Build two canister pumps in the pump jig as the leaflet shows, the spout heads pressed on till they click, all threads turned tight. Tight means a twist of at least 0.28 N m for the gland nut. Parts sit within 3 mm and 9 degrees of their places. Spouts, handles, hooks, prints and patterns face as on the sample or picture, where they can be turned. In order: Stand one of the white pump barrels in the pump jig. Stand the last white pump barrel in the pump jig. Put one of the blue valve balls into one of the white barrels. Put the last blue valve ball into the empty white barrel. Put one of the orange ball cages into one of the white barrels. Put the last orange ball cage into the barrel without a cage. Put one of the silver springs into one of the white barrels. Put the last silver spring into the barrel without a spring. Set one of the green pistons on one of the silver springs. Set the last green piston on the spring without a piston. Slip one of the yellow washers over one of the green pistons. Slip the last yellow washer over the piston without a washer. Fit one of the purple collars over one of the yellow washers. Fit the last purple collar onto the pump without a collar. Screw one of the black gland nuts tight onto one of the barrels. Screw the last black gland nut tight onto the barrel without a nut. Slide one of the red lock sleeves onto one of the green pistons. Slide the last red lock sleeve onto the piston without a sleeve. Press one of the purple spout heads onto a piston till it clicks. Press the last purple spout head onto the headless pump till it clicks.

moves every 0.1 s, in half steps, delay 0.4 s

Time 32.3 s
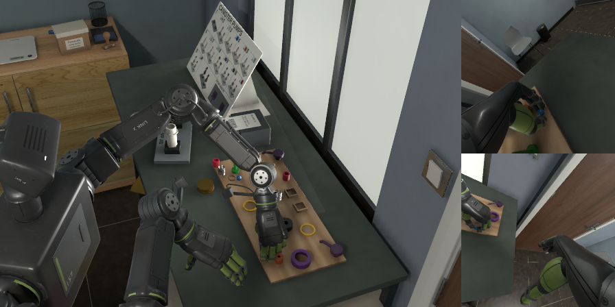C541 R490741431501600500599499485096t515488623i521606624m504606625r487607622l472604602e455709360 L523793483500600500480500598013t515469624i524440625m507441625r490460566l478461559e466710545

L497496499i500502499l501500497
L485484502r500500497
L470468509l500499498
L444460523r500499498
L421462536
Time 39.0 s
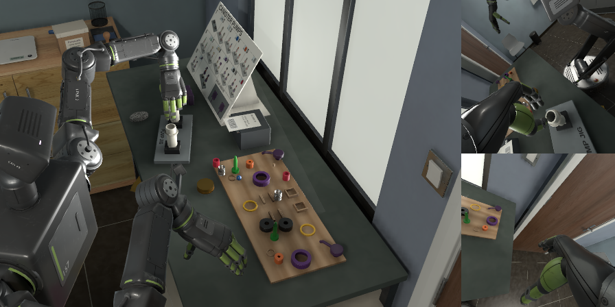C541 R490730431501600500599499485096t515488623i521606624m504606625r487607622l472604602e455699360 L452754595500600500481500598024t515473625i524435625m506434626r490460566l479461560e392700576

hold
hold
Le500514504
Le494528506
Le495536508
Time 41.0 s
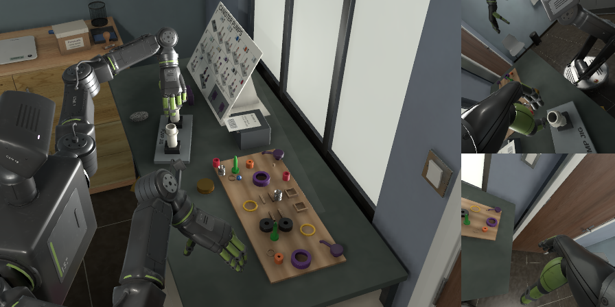C541 R490728431501600500599499485096t515488623i521606624m504606625r487607622l472604602e455697360 L452753595500600501481499598024t515473625i524434625m506434626r490460566l479461560e391715579

L577500446500524500500
L585510440500526500500
L585518440500526500500
L584524442500526500500
L580530444499524498500
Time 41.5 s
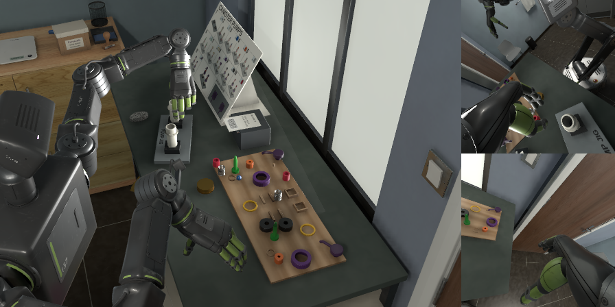C541 R490728431501600500599499485096t515488623i521606624m504606625r487607622l472604602e455697360 L462751589500600500492500600027t515474625i524433626m506432626r490460566l479461560e398716579

L578536443499526498500
L574542445500526500500e590514471
L570550450500526500500e586512464
L567560452499526498500
L555570459501524497500
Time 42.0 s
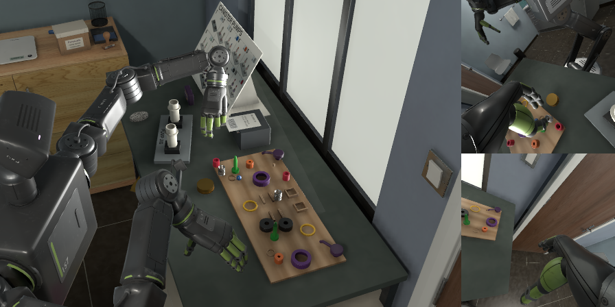C541 R490728431501600500599499485096t515488623i521606624m504606625r487607622l472604602e455697360 L486758573500600500517500599028t515474625i524433626m506432626r490460566l479461560e422719578

L539576469502524499500
L522566482500520500500
L508552490500514500500
L500528496501508497500
hold
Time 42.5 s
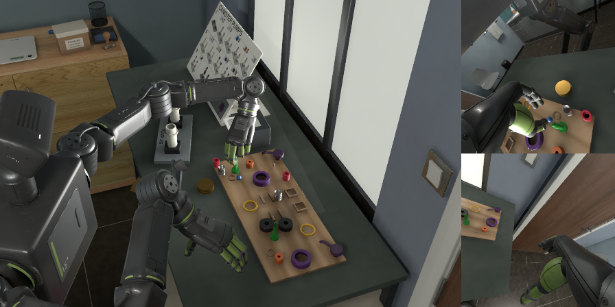C541 R491728431501600500599499484096t515488623i521606624m504606625r487607622l472604602e455696360 L505775561500600500540500592028t515474625i524433626m506432626r490460566l479461560e445724568

hold
hold
L499496498
hold
L497506499
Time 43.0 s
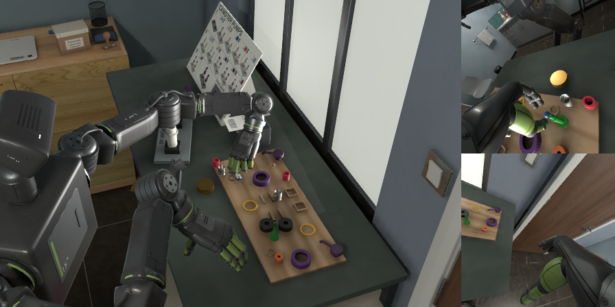C541 R490728431501600500599499485096t515488623i521606624m504606625r487607622l472604602e455696360 L507785560500600500549500587028t515474625i524433626m506432626r490460566l479461560e451729563

L497524499500504500500
L497534499
L496528498
L496520498
L499512498
L497506499
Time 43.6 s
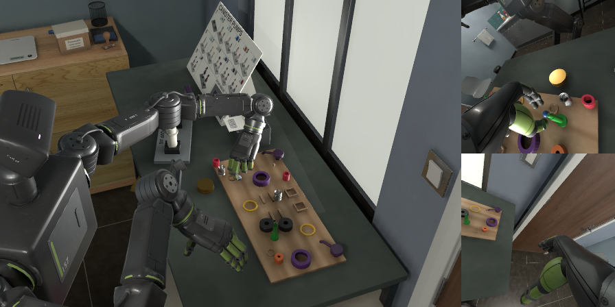C541 R490728431501600500599499485096t515488623i521606624m504606625r487607622l472604602e455696360 L508786560501600500549500587028t515474625i524433626m506432626r490460566l479461560e452730562

L496502498
hold
hold
L497500499t500500499m500500499
L496498498t500493500i500506500m500506500
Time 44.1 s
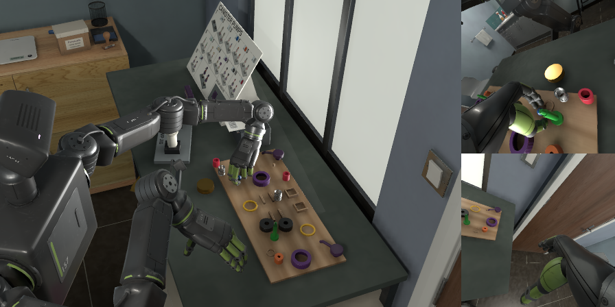C541 R490728431501600500599499485096t515488623i521606624m504606625r487607622l472604602e455696360 L508793560501600499550500587027t515474625i524433626m506432626r490460566l479461560e453732561

L498496497t500494500m500505500
Li499506500m500505500
Lt500495500i499500500m500505500
Lt500495500m500505500
Lt500495500m500505500
Lt500498499i500503499m500501499
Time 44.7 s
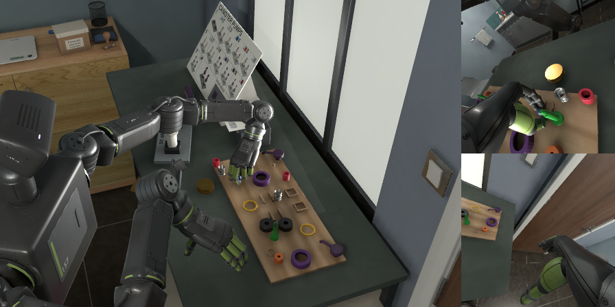C541 R490728431501600500599499485096t515488623i521606624m504606625r487607622l472604602e456696360 L508793560500600499550500587018t515469625i524437626m506436625r490460566l479461560e453732561

Lt500496498i500505499m500502498r500500498l500500498
Li500504499r500500497
Lt500495499m500503499l500500497
Lr500500497
hold
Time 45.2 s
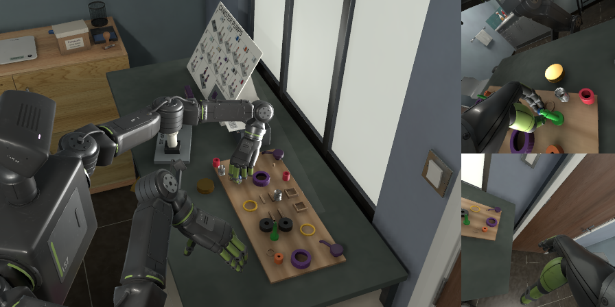C541 R490728431501600500599499485096t515488623i521606624m504606625r487607622l472604602e455696360 L508793560500600500550500587013t515466625i523438625m506440626r490460566l479461560e453732561

L496492498r500499498l500499498
L497474499500494500500
L496450500500484500500
L491428505500474500500
L487416510502468499500
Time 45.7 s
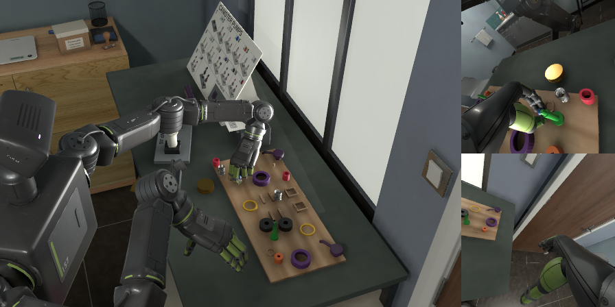C541 R490728431501600500599499485096t515488623i521606624m504606625r487607622l472604602e455696360 L508793560500600499550500587011t515466625i524439625m507440625r490460562l479461556e453732561

L483414518500464500500e456464532
L478420525500462500500
L470428535500462500500
L463432544500462500500
L458444549500464500500
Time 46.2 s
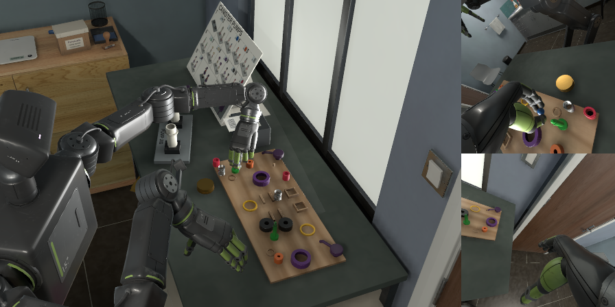C541 R490728431501600500599499485096t515488623i521606624m504606625r487607622l472604602e455696360 L506776562500600500530500595011t515466625i524439625m507440625r490459561l479460555e447727566

L454452554500464500500
L451460561500462500500
L447468563500462500500
L445478567500464500500
L446484566500464500500
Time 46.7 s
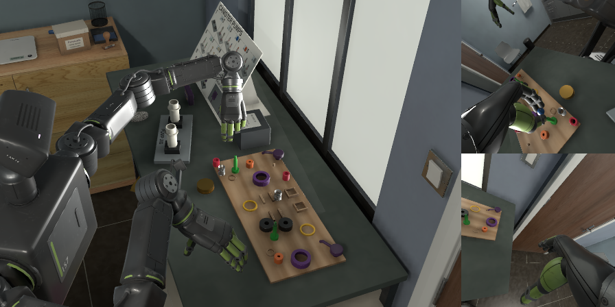C541 R490728431501600500599499485096t515488623i521606624m504606625r487607622l472604602e455696360 L497759574500600500495500600011t515466625i524439625m507440625r490459561l479460555e432720575

L445490567500462500500
L443494568500464500500
L445500567502464499500
L446504566503464501500
L446506566501464502500
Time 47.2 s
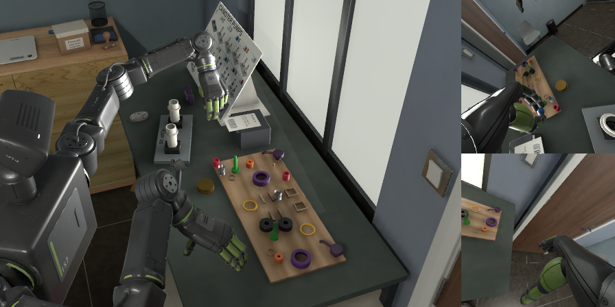C541 R490728431501600500599499485096t515488623i521606624m504606625r487607622l472604602e455696359 L483752592500600499460501592011t515466625i524439625m507440625r490459561l479460555e415717579

L445510564500464500500
L444516565502462499500
L447520563502462499500
L448524565500462500500
L451528561500464500500
